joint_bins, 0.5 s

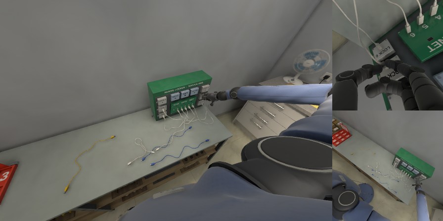R joints 52 86 -85 99 -11 -17 41, 750 -741 192, 72 -8 -69, 48 77 42, 0, tips 0 -24 168, 15 2 172, -15 -25 119. Torso joints 931. Base. Head -24 47. Camera 128 -44 926, 62 -27 -73, -40 -92 -1

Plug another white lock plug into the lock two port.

129 124 130 124 125 129 128 0 128 128 129 128 128 128 128 128 128 128 128 128 128 128 128
